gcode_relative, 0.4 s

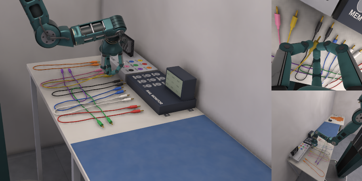R 443 -138 56, 3 -1 -100, -49 -87 -1, 6, tips 0 -18 151, 7 4 147, -7 4 147. Base. Camera -589 -1072 677, 71 54 -45, 63 -77 6

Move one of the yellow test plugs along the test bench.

G91 G1 X-74.3 Y-52.7 Z30.2 A-1.9 B-3.3 C-9.3 S0.0
